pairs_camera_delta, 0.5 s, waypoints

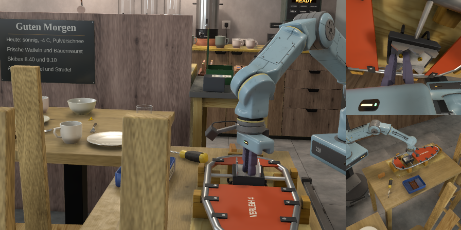R 177 124 1191, -3 98 21, -35 -21 92, 15. Base. Camera 445, 2 -98 -21

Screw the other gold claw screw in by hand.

position x=+2 y=+2 z=-2 rotation rx=-0.5 ry=+24.3 rz=+5.1 grip=-15 | base forward=+0 left=+0 turn_left=+0.0
